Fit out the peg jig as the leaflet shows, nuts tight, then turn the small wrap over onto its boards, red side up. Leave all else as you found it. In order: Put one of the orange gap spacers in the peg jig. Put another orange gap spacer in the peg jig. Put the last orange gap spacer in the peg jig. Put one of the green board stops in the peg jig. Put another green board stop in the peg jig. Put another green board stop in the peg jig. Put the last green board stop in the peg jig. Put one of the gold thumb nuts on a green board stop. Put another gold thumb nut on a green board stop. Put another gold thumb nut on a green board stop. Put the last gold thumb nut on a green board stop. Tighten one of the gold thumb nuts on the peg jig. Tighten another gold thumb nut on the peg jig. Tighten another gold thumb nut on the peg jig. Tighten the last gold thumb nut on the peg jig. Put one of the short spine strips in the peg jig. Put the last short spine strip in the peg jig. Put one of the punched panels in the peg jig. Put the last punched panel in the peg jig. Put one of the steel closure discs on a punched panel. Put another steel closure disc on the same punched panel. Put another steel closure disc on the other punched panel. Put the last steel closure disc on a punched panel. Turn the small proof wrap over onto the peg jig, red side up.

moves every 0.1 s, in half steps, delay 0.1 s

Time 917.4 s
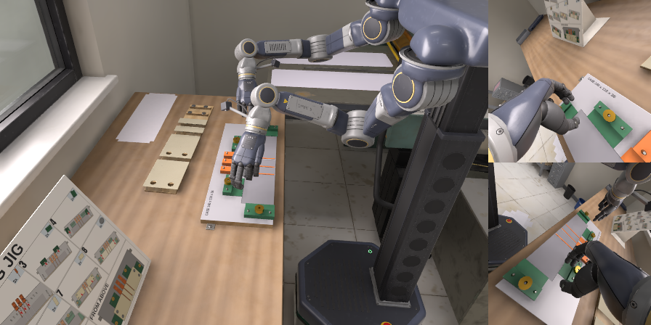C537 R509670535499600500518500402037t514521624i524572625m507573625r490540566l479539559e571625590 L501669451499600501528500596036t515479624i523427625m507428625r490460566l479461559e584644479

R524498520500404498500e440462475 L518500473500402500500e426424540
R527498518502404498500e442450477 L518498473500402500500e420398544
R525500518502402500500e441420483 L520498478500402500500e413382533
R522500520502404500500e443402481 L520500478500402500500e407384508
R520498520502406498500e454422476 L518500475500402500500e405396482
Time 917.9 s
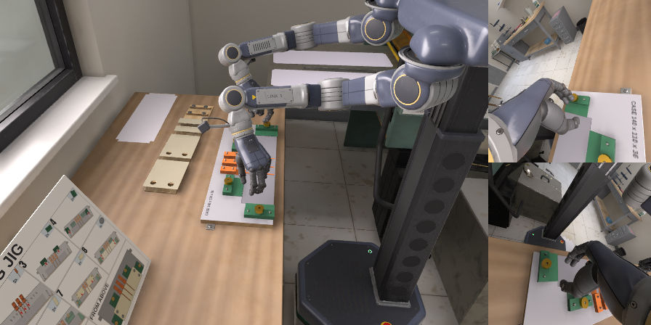C537 R515670541500600500590500456037t514521624i524572625m507573625r490540566l479539559e555610585 L505669444499600500438500578036t515479624i523427625m507428625r490460566l479461559e564620490

R519498514500406498500e462438473 L518498475500402500500e413410465
R517500509500410498500e472454476 L518498475500404500500e426436454
R517504511500432500500e487476487 L516500479500406500500e436450449
R517510513500464500500 L516502481500408500500e444458447
R513508511500486500500 L513504485500426500500e465478461
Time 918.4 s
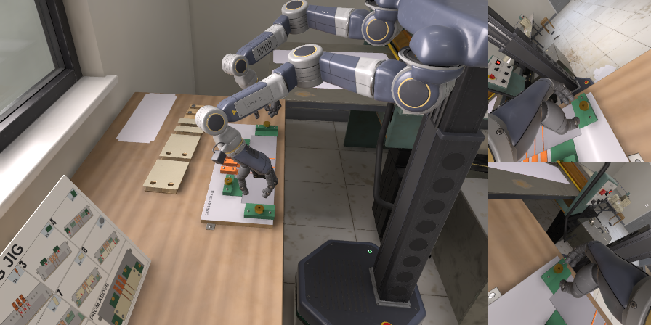C537 R520670545500600500593500536037t514521624i524572625m507573625r490540566l479539559e547594581 L510670438500600499400500497036t515479624i523427625m507428625r490460566l479461559e542597481

R508504505 L511508487500458500500e482500476
L509510489500482500500e491502487
L507506493500494500500
hold
hold
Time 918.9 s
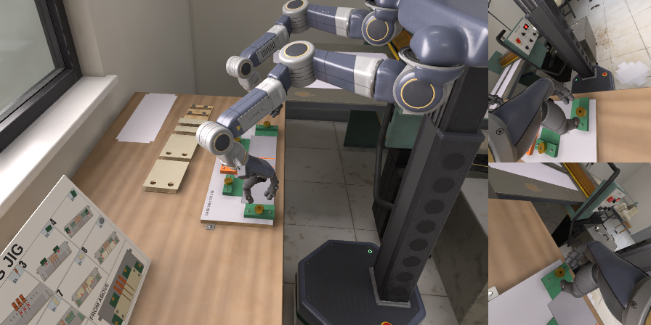C537 R522672547500600500591500542037t514521624i524572625m507573625r490540566l479539559e548594582 L512672435501600499409500459036t515479624i523427625m507428625r490460566l479461559e537595476

R506510502t501503500i500497500m500497500 L502512494500498500500t500497500i500504500m500503500
R508522505t501504500i500499500m500499500 L503524492500496502500t501492499i500504499m500503499
R506526502t502514498i499494499m499494499r500500498l500500498 L503528492502496502500t500497500i500503500m500503500
R504526500t500501500i500499500m500499500r499500500l501500500 L502528494t500492498i500504499m500504499r500500499
R502524500t501511498i499494499m500494499r500500499l500500499 L502526498t501484496i499508499m499508498r500500497l500500498
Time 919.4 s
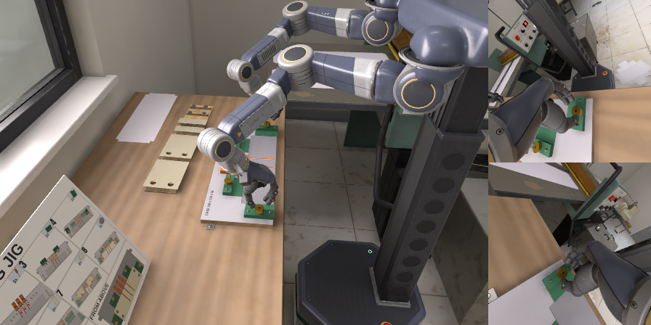C537 R522676548500600500591500542029t515526624i524570625m506571625r490540566l479539559e548596582 L512676434500600499410500457028t516473624i523431625m507430625r490460566l479461559e536597474

R502520498t499495501i501501501m500500501r500500501l500500501 L502520498t500498500i500501500m500501500r500499500l500499500
R502510498t500505500i500498500m500498500r501500500l500501500 L502510498t499507502i501497501m500497501r500500501l500500501
Rt499494502i501502501m500502501r500500501l500500501 Lt499509502i501495501
Lt499507501m500498501
Lt500502500i500499500
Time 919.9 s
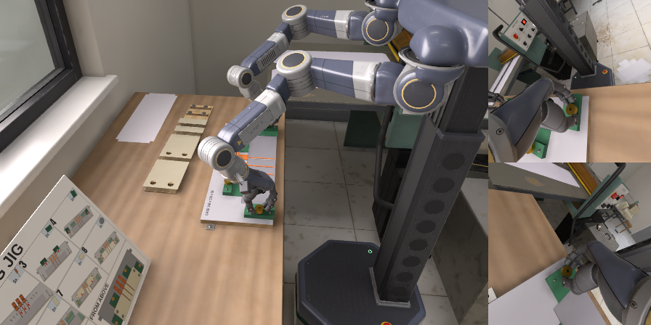C537 R522680548500600500591500542023t515529624i524567625m506567625r490540565l478539559e548599581 L512681433500600500410500457028t515474624i524432625m506431625r490460566l479461560e536600473

Rt500498500i500501500 Lt500499500
hold
Rt500508499i500494500m500495500 Lt500494500i500505500m500505500
Rt500507500i500495500l501500500
Ri500494500m500495500 Lt500495500i500505500m500505500
Rt500499500i500499500 Lt500495500i500505500m500506500
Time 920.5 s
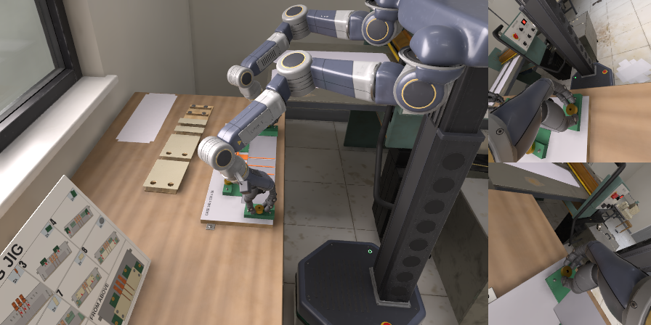C537 R522680548500600500591500542021t515529625i524565626m506565625r490540566l479539560e548599581 L512680433500600500410500457022t515472625i524435625m506435626r490460566l479461560e536600473

Rt501510497i499494498m500495498r500500499l500500499 Lt500501500i500505500m500501500
Rt502521493i498490497m499491496r500500497l500500497 Li500505500
Rt503529488i498486495m499487494l501500497 Lt500492498i499503499m500505498l500500499
Rr500500497 Lt502480494i498507497m500510496r500499498l501499498
Rt503527489i498486495r500500497l501501497 Lt503472490i498512495m499514494r500500497l501500497
Ri497486495m500488495 Lt501479493i498510496m499511495l501499497
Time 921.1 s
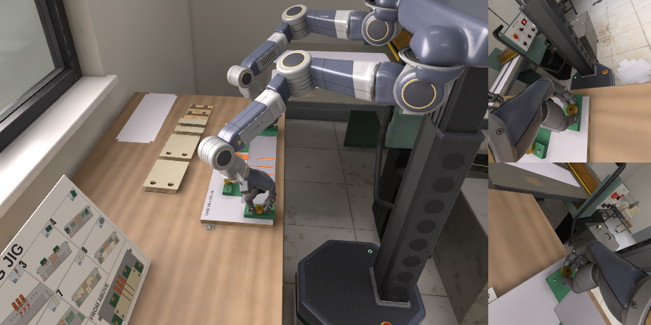C537 R522680548500600500591500542016t515532624i525563625m506563625r490540563l479539557e548599581 L512680433500600500410500457018t515470624i524438626m506436626r490460565l479461559e536600473

R504498500500508502500r500500497 L502500500500510500500t501481494r500500497
R504498500500526502500r500500497l500500498 L502498500500526500500r500500497l501500497e507506509
R504498500500546500500e505508506 L502498500500546500500t501480493m500512495l500500498
R502498500500564500500 L502500500500564500500t501481494m500511496r500500497l500500498
R504498500500580500500r500501498l500501498 L502498502500578500500t500481494l500500498e539516541
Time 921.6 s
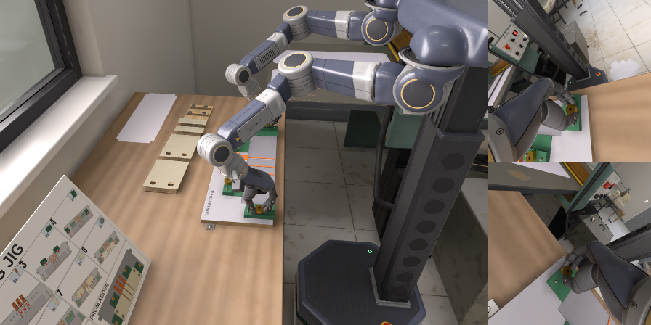C537 R522680548500600500597500523016t514532624i524562625m506563625r490540559l479540553e549600583 L512681433500600500403500476017t516469624i523438625m506437625r490460561l479461555e538601475

R504498500500594500500e543524538 L504498502500594500500t501478492i499511496m500512495r500499497l500499498
R504500500500604500500e555522545 L504500502500602500500t501475491i499512496m500513494l500499498
R504500500500606500500r499501499l500501499 L504500502500604500500t501472489i498513496m499514494
R504498498500606502500e580522551 L506500500500604500500r499499499l500499499e590526556
R504498498500606502500 L506500500500604500500l500499499
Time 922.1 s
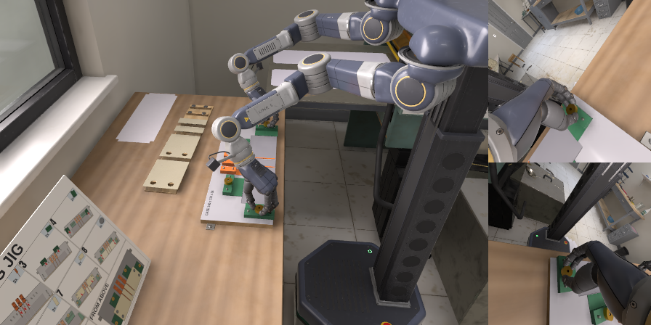C537 R522680548501600501578500438016t514532624i524562625m506563625r490541557l479541551e563606594 L512681434500600500420499561016t516469624i524439625m506437625r490459557l479459552e555607490

R504500498500606502500r500502499e597516544 L508500501500602500500r500499499e597518540
R504500498500606500500 L508500499500598500500e590510531
R502500498500600500500 L508500499500590500500e576506522
R502500498500592502500 L508500499498580500500t498473489r499499499e563502515
R502498498500582502500 L508500497498570500500e545494512
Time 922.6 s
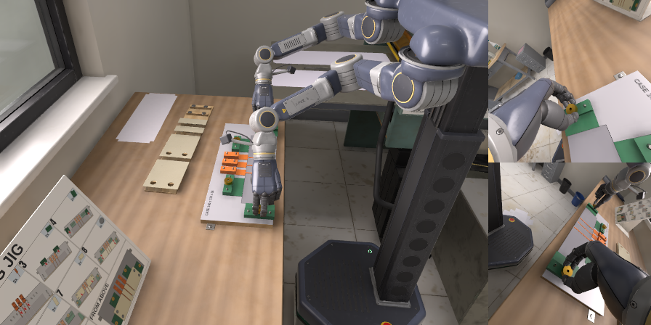C537 R523680548501600500489500401016t514532624i524562625m506563625r490543556l478542551e589609605 L512681434500600501504499600016t517469624i524438625m505437625r490458556l478458551e579611500

R502498498500570500500 L508500495500562500500
R502498498500560500500t505526490i497486495 L508500495500554500500
R502500498502550500500 L508500495500546500500
R502500498502544500500 L508500495500540500500
R502498498500538500500e506490502 L509500493500540500500
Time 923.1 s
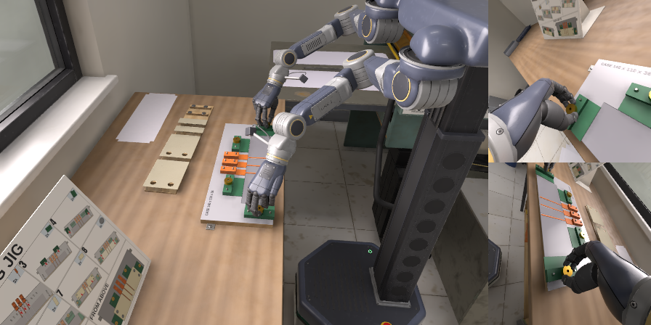C537 R523680548501600500431500427016t515532624i524562625m506563625r490543556l478542551e600604609 L512681435500600500558500581016t516468624i524438626m505437626r489458556l478458551e587609502

R504500498500538500500 L509500493500544498500
R504500498500544500500 L509500493500552498500t498474490i498514495r500499500
R504500496500554500500 L509500491502562500500
R502500496502566500500 L507500491502574500500
R502500496502578498500 L505500490500586500500
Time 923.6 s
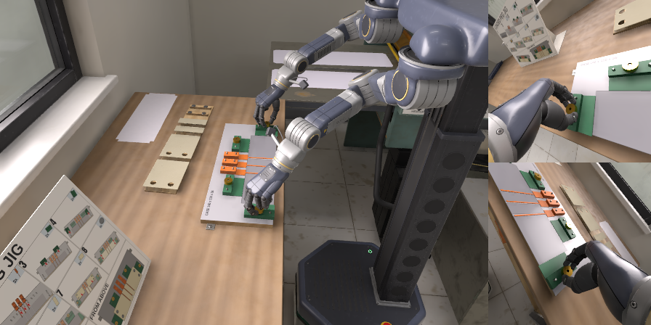C537 R523680548500600499408500462016t514532624i524562625m506563625r490543556l478542551e607612607 L512681435500600500589500545016t516468624i525439625m505437626r490457556l478458551e593625496

R500500498502588498500 L503500490500596500500t497474490i497513495m501515493
R500500498502584500500 L503500490502588500500
R502498498502566500500 L503500490502566500500
R502498498500540500500e481536466 L503500490502540500500i497510496
R502500500500516498500 L503500490502516500500
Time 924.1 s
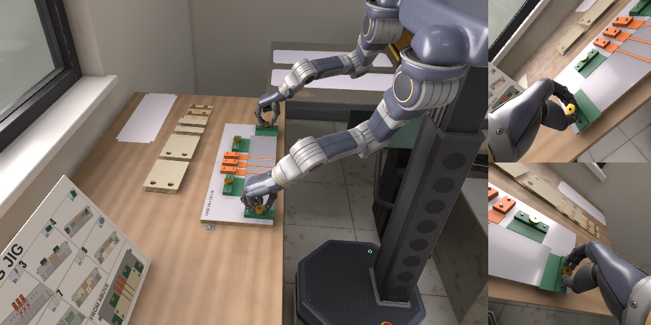C537 R523680548499600499406500534016t515532624i524563625m506563625r490543556l478542551e610641588 L513681435501600499595499468016t514469624i525440625m507436626r490457556l478458551e590651471

hold
R502498498 Lt501474490
hold
hold
R502498498502496500500t502514496i498492498m500494498 L501498490500494500500t501486496i499506498m499509497
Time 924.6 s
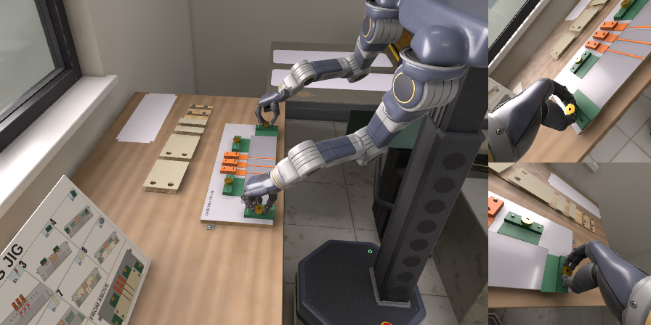C537 R523680548500600499408500540016t515532624i524563625m506563625r490543556l478542551e608643587 L513681435501600500592500460016t513469624i524440625m507436626r490457556l478458551e589653468

R502498498502492500500t500501500i500499500m500499500 L501498490500488500500t499500500i500501500m500501500
R502494498500484500500t500499500i500501500m500502500 L503496490500482500500t500501500i500498500m500499500
R502492498500476500500t500498500i500503500m500503500 L503492492500476500500t500502500i500497500m500497500
R502488498500464500500t499497499i500504499m500504499 L500488494500462500500t500503499i499497499m500497499
R502486498500450500500m500503500 L502486496500446500500t501505500i499497500m500497499r500501502l500501501
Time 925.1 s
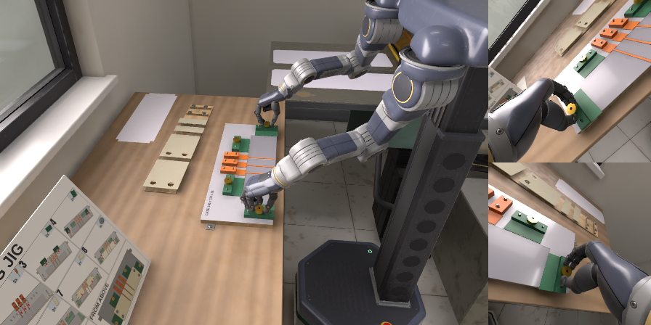C537 R523680548500600500404500529021t516529625i525565626m506565625r490543556l478542551e609639590 L513680434501600500596499471021t513471624i525436625m508433626r490457556l478458551e590651472

R502488498498430500500t500497500i500502500r500499501l500500501 L504488498500424500500t501503500i499496500m499499500r500500504l500500503e521426586
R504492498498416500500t500498500r500498504l500499504 L502492500500408500500t502502500m499500500r500501504l500501503e518396602
R502496502498420500500r500499503l500499503 L502496500500408500500i500498500m499501500l501502506
R500498500498430500500i499500500r500499507l501498505 L502498500498412500500t501500500r500503504
R498496498498440502500r500499505l500500503 L500500498498420500500r500502504l500500503
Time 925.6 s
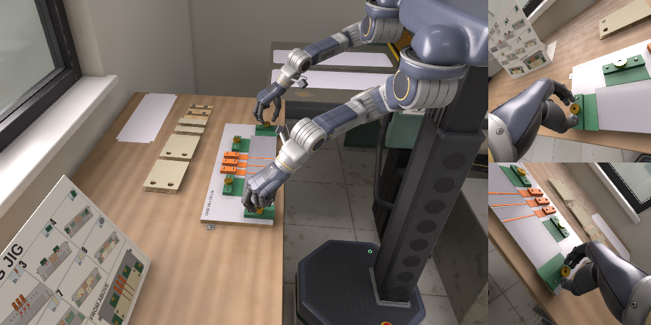C537 R523677548501600500407501464027t515526624i524568625m506568625r490541559l478541554e608614606 L513678434501600501591499542028t514475624i524432625m507431626r490458560l478460555e594629494

R500496498500446502500m501500500r500500504l500500503 L498498498500430500500r500501504l500500502e469416534
R500498498500448500500r500500502l500500502 L498498500500436500500
R500500498500446500500r500500502 L500498500498436500500r500500502
R502498498498434500500 L500500498498424500500l501500501
R502498498498420500500l501500501 L500500496498410500500
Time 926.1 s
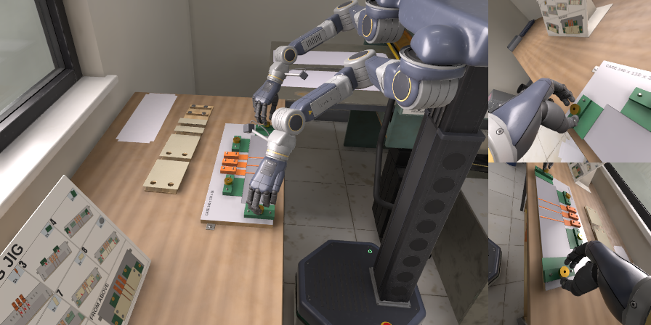C537 R523677548501600500439501421027t515526624i524568625m507568625r490541565l478540558e599602609 L513677434501600501544499590028t515474624i524432625m506432626r490460565l478461559e587609502

R500498496500410500500 L500500494500400500500
R500500496500404500500e416510477 L500500494500394500500e408492474
R500500496500402500500l500499501 L500500496500392500500
R500498496500400500500e403490464 L500500496500392500500e395478457
R502498496500400500500 L502500496502392500500
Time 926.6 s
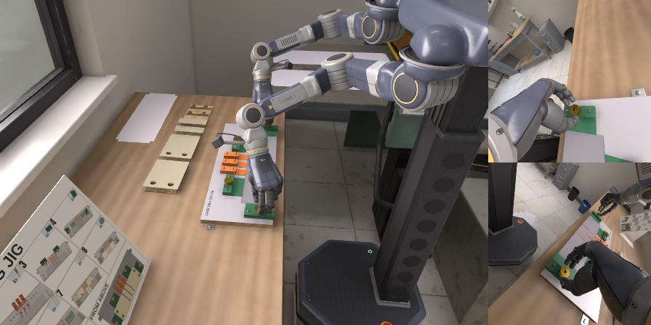C537 R522677548500600500520500402027t515526624i524568625m507568625r490541566l479540559e581607603 L512677434499600500452500588028t515474624i524432625m506432626r490460566l479461560e567609496

R502498498502402500500e410482452 L502498496502392500500e403474440
R502500498502402500500 L502498496502392500500
R502500498502402500500e426480448 L502500498504392500500e423472433
R502498498502402500500 L504504498504404500500
R500498498500402500500e448474454 L504508498502422500500
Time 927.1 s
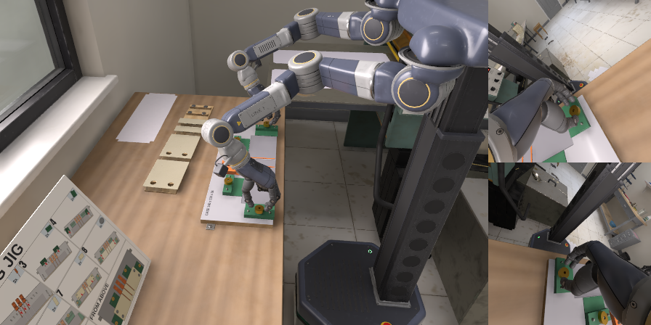C537 R523677548500600500591500459027t515526624i524568625m507568625r490541566l479539559e558603591 L512677434500600499400500504028t515474624i524432625m506432626r490460566l479461560e542602481

R502502498500410500500 L502512500502444500500
R502508498502426500500 L502514500502464500500
R502512500500446500500 L502512498500482502500
R502514500500464500500 L502506498500494502500
R502512500500482502500e491498489
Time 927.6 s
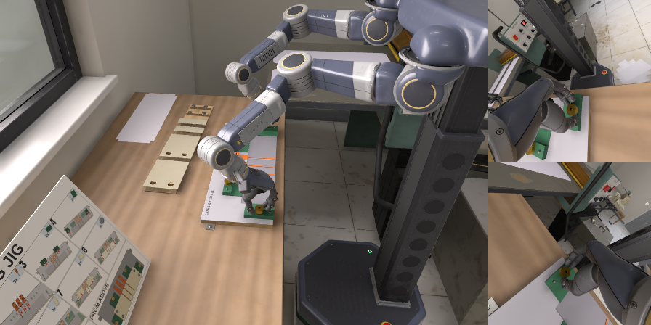C537 R522679548500600500594500534027t515526624i524568625m507568625r490541566l479539559e549599582 L512681433500600499410500457028t515474624i524432625m506432626r490460566l479461560e536601473

R502504498500494502500
hold
hold
Rt500499500 Lm500501500
Rt500503500i500495500m500495500 L502498500t500496500i500504500m500506500
hold
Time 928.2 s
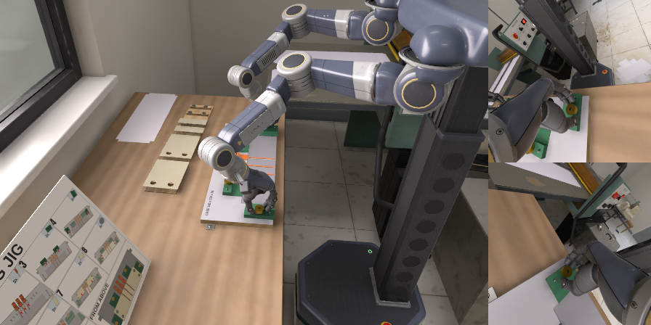C537 R522680548500600500591500542027t515525624i524568625m507568625r490541566l479539559e548598581 L512681433500600500410500457027t515474624i524432625m506432626r490460566l479461560e536601473

Rm500495500 Lt500496500i500504500m500506500
Rt500503501i500495500m500501500 Lt500496500i500505500m500501499
Rt500500501i500501500 Lt500501500m500500499
Rt500509498i499495499m499494498r500500499l500500499 Li500505500
Rt501517494i499492497m499489496r500500497l501500497 Lt500498499i500501499m500503499
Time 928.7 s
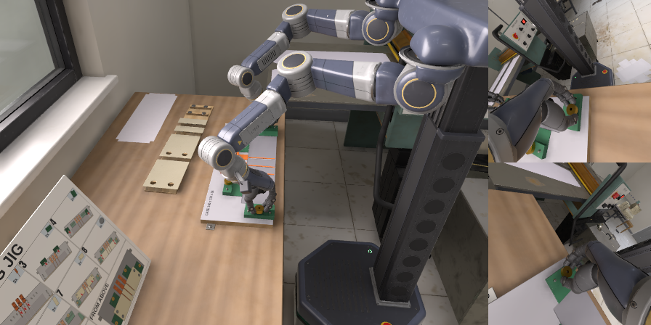C537 R522680548500600500591500542021t515528625i524564626m507566626r490541566l479539559e548598581 L512681434500600500410499457020t515472625i524438626m506435626r490460566l479461560e536601473

Rt501511497i499493498m499492498 Lt501486497i499506498m500508498r500500499l500500499
Rt501512496i499493498m500492497r500500497l501501497 Lt502477492i498510496m499512495r500500497l500500497
Rt501515495i498492497m500491496r500500497l501501497 Lt503475492i498511496m499513495l501500497
R502498498500510500500t501516494 L502498498500510500500i498511496r500500497
R502498498500528500500t501518494i498490497m500489496r500500497l500500498 L502498498500528500500r500500497l501499498e505500508
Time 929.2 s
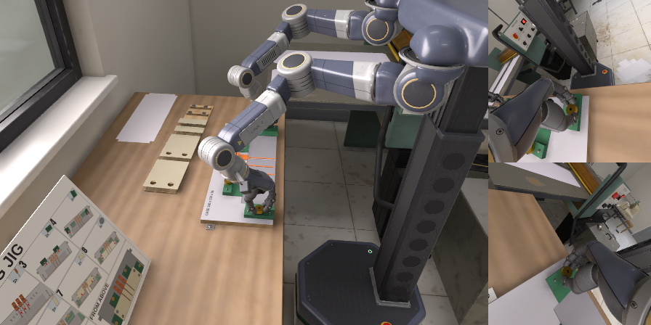C537 R522680548500600500591500541017t515530624i524562625m506563625r490541561l479540555e548598581 L512681434500600500409500458016t515469624i524439625m506437625r490460563l479461557e536601473

R502498498500548500500i499490497l500500498 L502500500500548500500t502476491i498512496m500513494l500500498
R502498498500566500500r500501497l500500498e519516518 L502498500500564500500r500500497l500500498
R502498500500582500500 L502498500500582500500t501475490i497512496m499513494r500499497l500500498
R502498500500596502500e543522538 L504500500500596500500t501473490m499514494l500499498e556526553
R502498500500604502500r499501498l500501499 L504500500500600500500r500499497l500499498
